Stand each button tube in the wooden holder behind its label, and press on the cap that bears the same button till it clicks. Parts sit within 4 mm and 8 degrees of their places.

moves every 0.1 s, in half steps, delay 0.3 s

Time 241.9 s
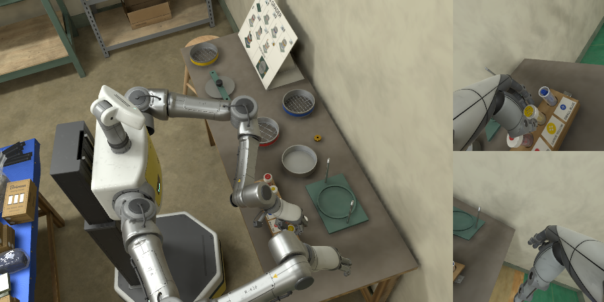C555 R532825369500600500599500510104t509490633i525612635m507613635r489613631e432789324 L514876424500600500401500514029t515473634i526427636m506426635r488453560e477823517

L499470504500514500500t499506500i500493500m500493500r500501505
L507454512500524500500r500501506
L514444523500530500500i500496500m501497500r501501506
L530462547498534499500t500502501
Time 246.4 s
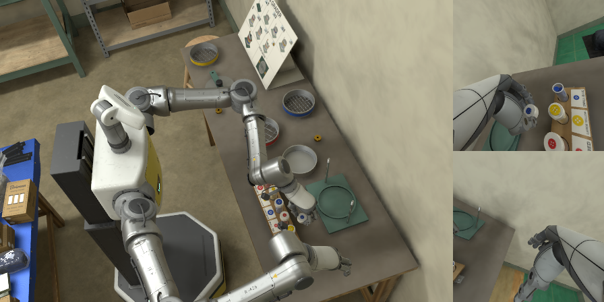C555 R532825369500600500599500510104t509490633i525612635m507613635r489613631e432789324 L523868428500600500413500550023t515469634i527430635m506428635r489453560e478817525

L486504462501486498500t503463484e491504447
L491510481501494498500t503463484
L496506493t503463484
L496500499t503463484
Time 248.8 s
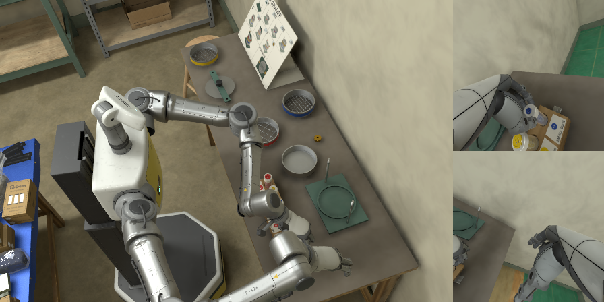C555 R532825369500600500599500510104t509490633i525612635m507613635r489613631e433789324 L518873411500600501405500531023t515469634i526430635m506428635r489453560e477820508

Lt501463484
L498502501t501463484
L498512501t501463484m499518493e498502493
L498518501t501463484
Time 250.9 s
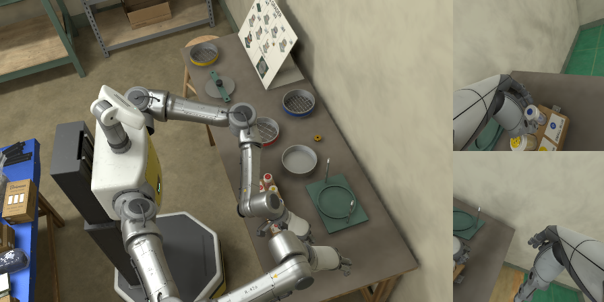C555 R532825369500600500599500510104t509490633i525612635m507613635r489613631e432789324 L518873411500600501405500531043t514478634i526420636m507419635r489455566e476819507

L459414490e499446489
L452426487e496456484
L452446487
L459472490
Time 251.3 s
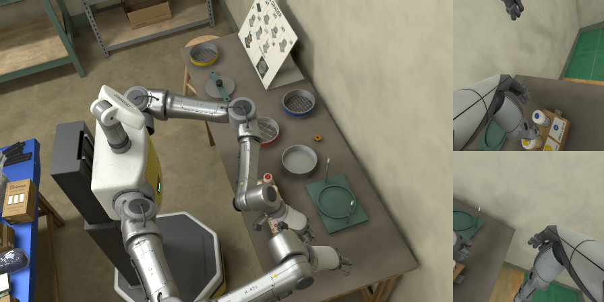C555 R532825369500600500599500510104t509490633i525612635m507613635r489613631e432789324 L514858409501600500405500531059t512487634i526412636m507411635r489456571e477809507

L471492493
hold
L496498501
hold
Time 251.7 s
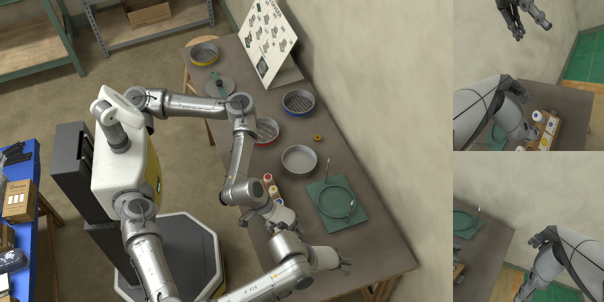C555 R532825369500600500599500510104t509490633i525612635m507613635r489613631e433789324 L505849407500600500405500531059t512487634i526411636m507411635r489456571e476805504

hold
hold
hold
hold
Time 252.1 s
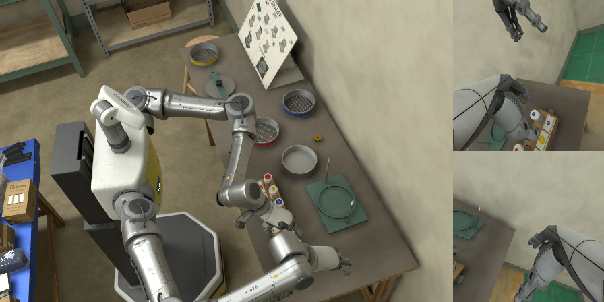C555 R532825369500600500599500510104t509490633i525612635m507613635r489613631e433789324 L504849406500600501405500531059t512487634i526411636m507411635r489456571e476805504

hold
hold
hold
hold
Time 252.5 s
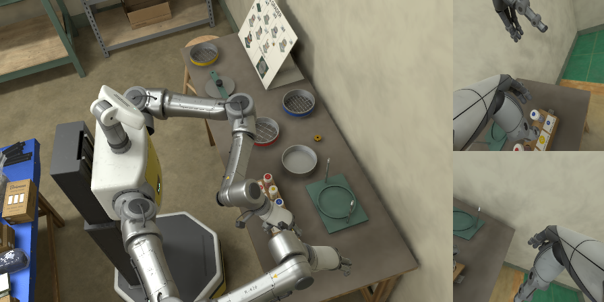C555 R532825369500600500599500510104t509490633i525612635m507613635r489613631e432789324 L504849406500600501405500531059t512487634i526411636m507411635r489456571e476805504

hold
hold
hold
hold
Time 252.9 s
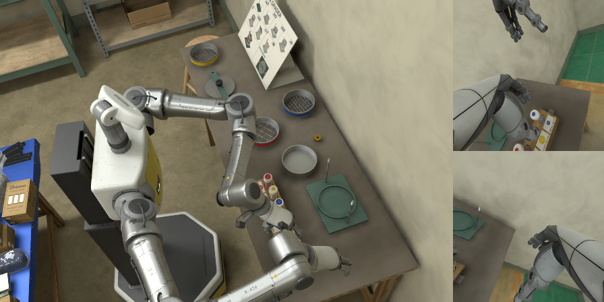C555 R532825369500600500599500510104t509490633i525612635m507613635r489613631e432789324 L504849406500600501405500531059t512487634i526411636m507411635r489456571e476805504

done
